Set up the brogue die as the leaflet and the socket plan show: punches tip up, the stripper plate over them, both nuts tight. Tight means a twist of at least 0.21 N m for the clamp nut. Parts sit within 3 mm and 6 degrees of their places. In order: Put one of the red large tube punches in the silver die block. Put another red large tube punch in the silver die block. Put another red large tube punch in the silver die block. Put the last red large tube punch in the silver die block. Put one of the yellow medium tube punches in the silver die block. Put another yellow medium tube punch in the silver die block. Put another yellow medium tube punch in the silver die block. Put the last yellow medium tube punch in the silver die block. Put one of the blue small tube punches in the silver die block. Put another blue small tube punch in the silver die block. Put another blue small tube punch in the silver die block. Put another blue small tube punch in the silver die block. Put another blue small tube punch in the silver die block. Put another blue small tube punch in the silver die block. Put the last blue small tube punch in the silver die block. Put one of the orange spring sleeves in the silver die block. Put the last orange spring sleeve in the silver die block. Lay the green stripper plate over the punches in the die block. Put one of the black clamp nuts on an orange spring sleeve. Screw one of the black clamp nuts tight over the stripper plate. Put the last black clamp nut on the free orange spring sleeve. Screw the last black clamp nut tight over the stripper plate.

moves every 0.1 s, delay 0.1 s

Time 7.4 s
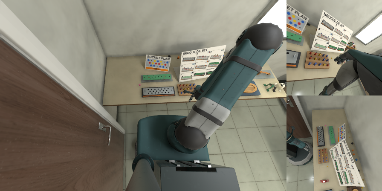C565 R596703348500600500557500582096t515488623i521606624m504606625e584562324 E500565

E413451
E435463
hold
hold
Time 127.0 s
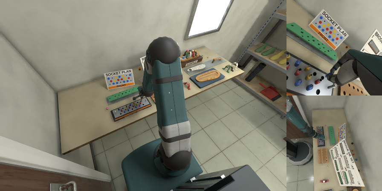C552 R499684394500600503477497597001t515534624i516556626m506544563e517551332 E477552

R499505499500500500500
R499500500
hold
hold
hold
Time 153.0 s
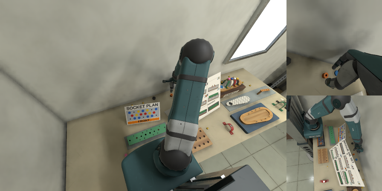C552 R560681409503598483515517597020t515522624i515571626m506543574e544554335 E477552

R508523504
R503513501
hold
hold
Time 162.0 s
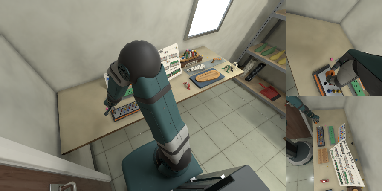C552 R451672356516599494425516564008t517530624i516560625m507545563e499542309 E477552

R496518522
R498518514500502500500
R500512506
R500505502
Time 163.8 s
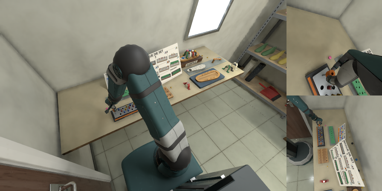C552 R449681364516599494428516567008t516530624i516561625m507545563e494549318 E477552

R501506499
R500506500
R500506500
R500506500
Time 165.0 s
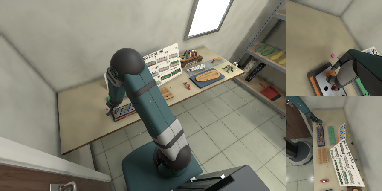C552 R449689364516599494428516567008t515530624i516561625m507545563e490554322 E477552

R501506500
R501506500
R500506500
R500504500
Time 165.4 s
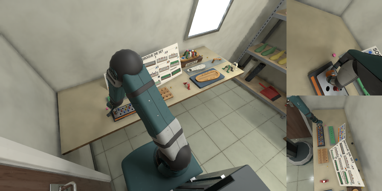C552 R449691364516599494428516567008t515530624i516561625m507545563e489555323 E477552

hold
hold
Rt501507499i501494499
Rt500502500i500498500
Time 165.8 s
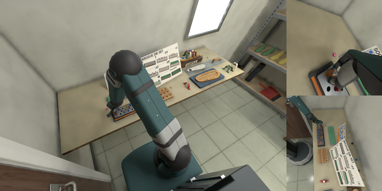C552 R449692364516599494428516567008t515530624i516561625m507545563e489556323 E477552

Rt500499500i500501500
Rt500497500i500503500
Rt500495500i500506500m500500501
Rt500492500i499510499m500500502
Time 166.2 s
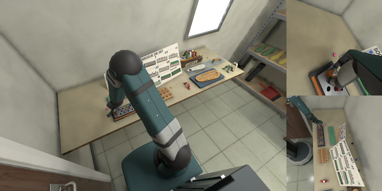C552 R449692364516599494428516567010t515528624i516562626m507545563e489556323 E477552

R500500500t500496500i499507499m500499507
Rm500500507
R500497500i500501500m500500506
R500485500m500500505
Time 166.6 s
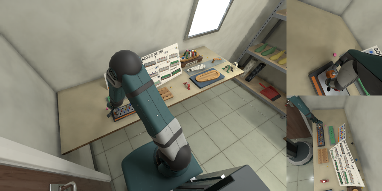C552 R449693364516599494428516567021t515522624i515571625m507544568e489556323 E477552

R501473503m500500502
R504466514501504502500m500500502
R507469527502508504500m500500502
R510481541503511504500
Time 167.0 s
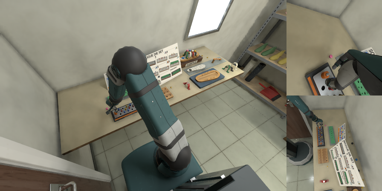C552 R450683367515599494429515569021t515522624i515571625m507544572e493550320 E477552

R512493551503512504500
R514500555503513504500
R515500556504512505500
R515500555504512505500
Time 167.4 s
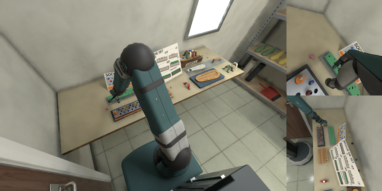C552 R453678382509600496439509578020t515522624i515571625m507544574e498551325 E477552

R515501554504511504500
R513506550503509503500
R511511542502506502500
R508517527501504501500
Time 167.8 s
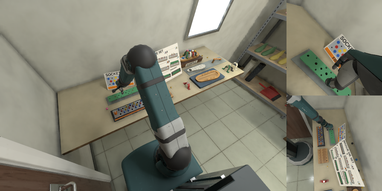C552 R459679407502600499453501588020t515522624i515571625m507544574e500558334 E477552

R505519512
R502513503
hold
hold
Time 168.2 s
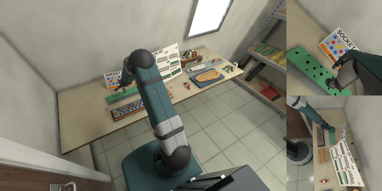C552 R461686414501600500456500590020t515522624i515571625m507544574e500564339 E477552

hold
Rt500499501i500502501m499500501
Rt500491502i501511502m499501513
Rt500479502i502520502m498511534
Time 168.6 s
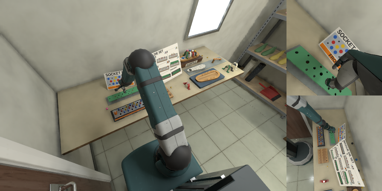C552 R461686414501600500456500590022t515521625i515573626m506544575e500565339 E477552

Rt500471499i502527499m498541547
Rt501475497i505522497m498555535
Ri504513497m500547516
Rm500527501
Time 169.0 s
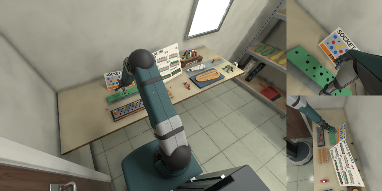C552 R461686414501600500456500590089t515492624i519602625m504588625e500565339 E477552

Rm500512499
Rt499500500i501500500m500501499
R500508500t500511501i501489500m500488500
R500520500i500489500
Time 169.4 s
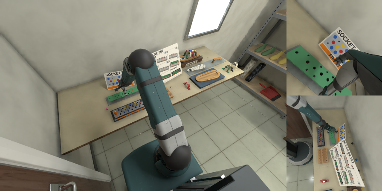C552 R461686414501600500456500590096t515489623i521602625m504604625e500565339 E477552

R500528501t500512500i500491499m500490500
R500527501t500505500i500501500m500499500
R501518500501499500500t500503500i500499500m500498500
Rm500498500
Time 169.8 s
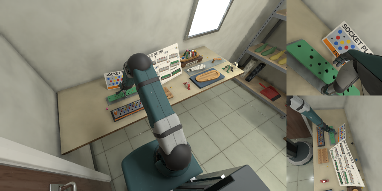C552 R461696414501600500456500590076t515502624i521593626m504593625e498571343 E477552

hold
R500500500500500500500i500499500
Rt500501500i500499500m500499500
Rt500505500i500495500m500495500
hold
Rt499505500i500495500m500495500
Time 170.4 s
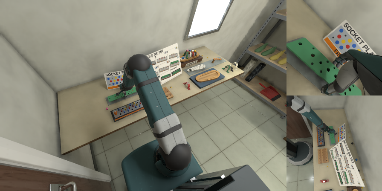C552 R461697414501600501456500590070t516504624i521589625m504589625e498572344 E477552

Rt499505500i500495500m500495500
Rt500505500i500495500m500495500
Rt500504500i500495500m500495500
Rt500504500i500495500m500495500
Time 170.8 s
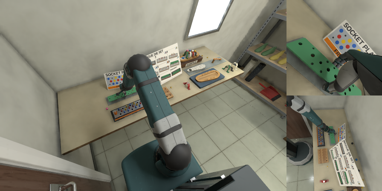C552 R461697414501600501456500590058t515510624i521582625m504583625e498572344 E477552

Rt500503500i500498500m500499500
Rt501509500i500496500m500499500
Rt501516498i500492499m500497499
Rt501517498i500491499m500496499
Rt501517498i500489499m500493499
R500499500i500488499
R500497500
R500494500
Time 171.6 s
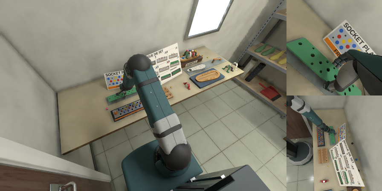C552 R461697414501600501456500590053t515513624i521580625m504581625e498572344 E477552

R500491500
R500485500
R500476500
R502468496
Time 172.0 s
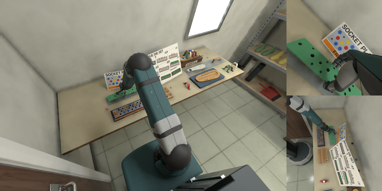C552 R461694414501600501456500590053t515512624i521580626m504580625e499570342 E477552

R505465490
R510470481
R514481472
R518491465
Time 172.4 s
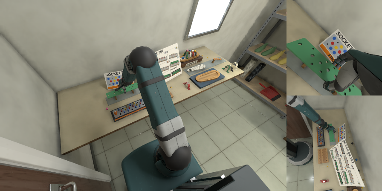C552 R462682411501600501456500590053t515512624i521580626m504580625e502559336 E477552

R519497462
R519499462499500499500
R519500462
R518501463
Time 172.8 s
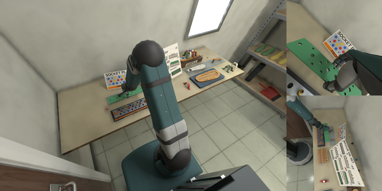C552 R470678395501600501456500590053t515512624i521580626m504580625e505551328 E477552

R518503464
R514507471
R510512481
R505511490
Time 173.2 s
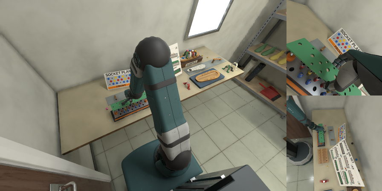C552 R477680381502600501456500590053t515512624i522580626m504580625e508547324 E477552

hold
hold
hold
hold
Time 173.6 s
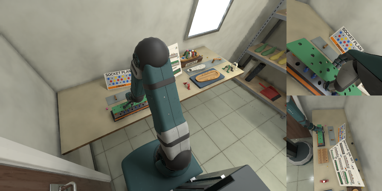C552 R479683378502600500456500590053t515512624i522580626m504580625e507548325 E477552

R500501501
R500503501
R500505500
R500506500
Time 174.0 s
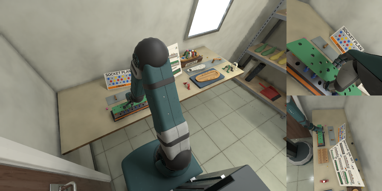C552 R479683378502600500456501590053t515512624i522580626m504580625e507548325 E477552

R500506500501500500500
R500506500
R500506500
R500505500
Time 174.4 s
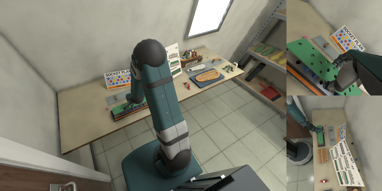C552 R479686378502600501455500590053t515512624i522580626m504580625e506550327 E477552

R500505500
R500506500
R500506500
R500505500
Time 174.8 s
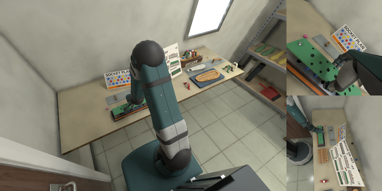C552 R479688378502600501455500590053t515512624i522580626m504580625e505552329 E477552

R500505500
hold
hold
hold
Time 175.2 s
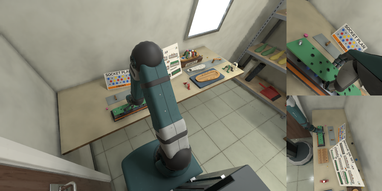C552 R478690378502600501455500590054t515512625i521580626m504581626e505553331 E477552

Rt500515498i499490499m501494499
Rt500507500i500496500m500497500
Rt500499500i500501500m500501500
Rt500498500i500503500m500503500
Rt500496500i500504500m500505500
Rt500490500i500511500m500510500
Rt500491500i500509500
R500500500t500495500
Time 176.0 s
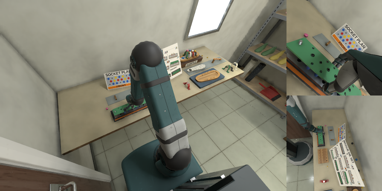C552 R479690378502600501455500590069t515504625i521589626m504589626e505553331 E477552

Ri500501500
R500491500
R500477500
R501469499498504502500
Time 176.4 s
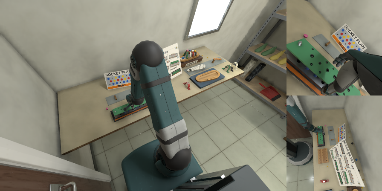C552 R479688378502600501455500590075t515502625i521592626m504592626e505553330 E477552

R501470500496508504500
R501472501495510505500
R501472501495510505500
R501472501495511506500
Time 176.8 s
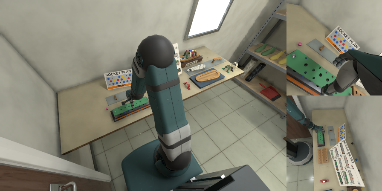C552 R479676378496600496465502594075t515502625i521592626m504592626e510544321 E477552

R501472501496511506500
R501472501496511506500
R502472500496511506500
R506475501496512506500
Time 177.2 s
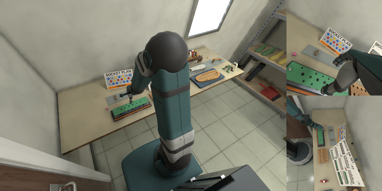C552 R479664378486599492480505598075t515502625i521592626m504592626e514538311 E477552

R511478503497513506500
R514480504497514506500
R515481504497515507500
R518487504498514506500
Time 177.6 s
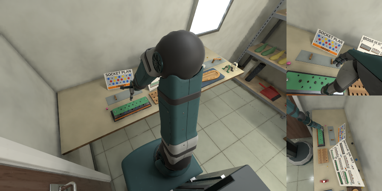C552 R482656379477597491496508600075t515502625i521592626m504592626e519535304 E477552

R522494505499512504500
R524499506500510503500
R525500506500510502500
R525500506500509502500
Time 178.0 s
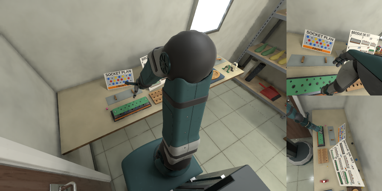C552 R491652381468595495515510598075t515502625i521592626m504592626e522533300 E477552

R524500506500507501500
R518501505500505500500
hold
R503500501
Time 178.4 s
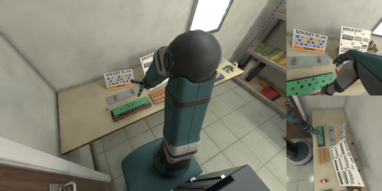C552 R498652383467594498524511597075t515502625i521592626m504592626e524533300 E477552

hold
hold
Ri499501500m500497499
Rt500496500i498505500m500483494
Rt500491499i496510499m500464479
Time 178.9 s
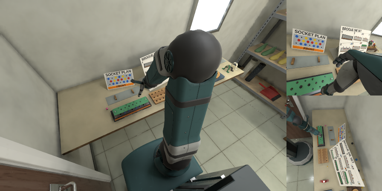C552 R499652383467594498524511596075t515502625i521592626m504590625e524533300 E477552

Rt500488499i495511498m502458458
Rt500490498i496508498m502472457
hold
hold
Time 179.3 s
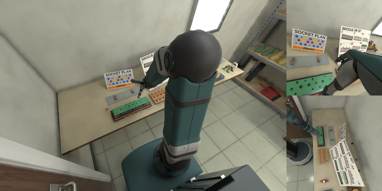C552 R499652383467594498524511596072t515488623i516605624m506545580e524533300 E477552

hold
Rt502499500
hold
Rt500500501
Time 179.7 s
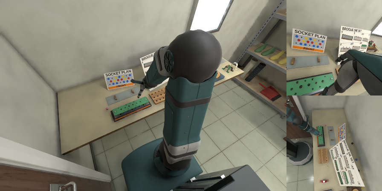C552 R499652383467594498524511596072t516488623i515606624m506544575e524533300 E477552

hold
hold
Rt499500500
B503500500
B510500501
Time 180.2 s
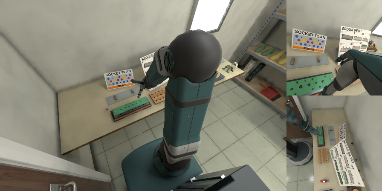C552 R499652383467594498524511596072t515488623i515606624m506544575e524533300 E477552

B521500502
B531500504
B541500506
B549500508
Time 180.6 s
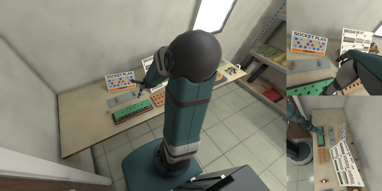C552 R499652383467594498524511596072t515488623i515606624m506544575e525533299 E477552

B556501509
R499501501 B562501510
B567501509
B571500508
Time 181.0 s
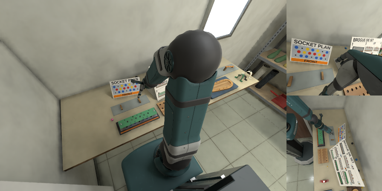C552 R499652383467594498524511597072t515488623i515606624m506544575e526533298 E477552

B572501509
B573501510
B572501510
B569500508
